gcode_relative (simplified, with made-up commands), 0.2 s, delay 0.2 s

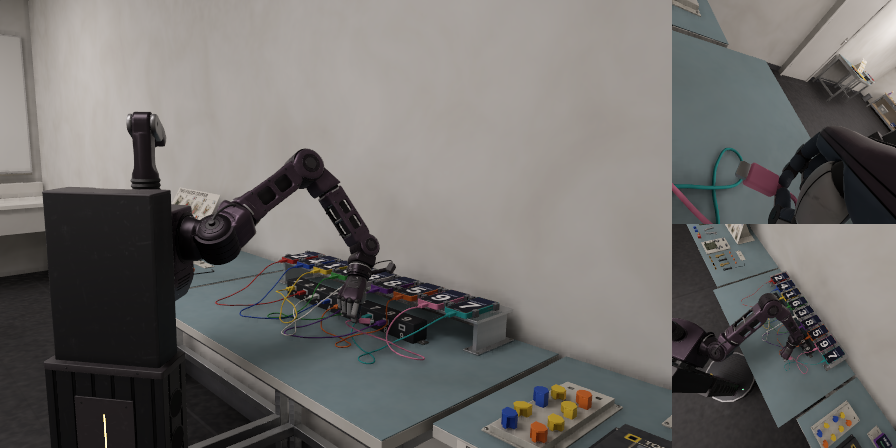R 214 -469 81, -1 3 -100, -99 17 2, 0, tips 13 32 90, 16 44 92, 5 38 53, -9 36 47, -19 35 43. Base. Camera -1143 -647 569, 97 16 -17, 17 -99 1

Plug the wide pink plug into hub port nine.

G91 G1 X9.2 Y-12.7 Z-7.7 A0.3 B-0.4 C12.6 S0.3
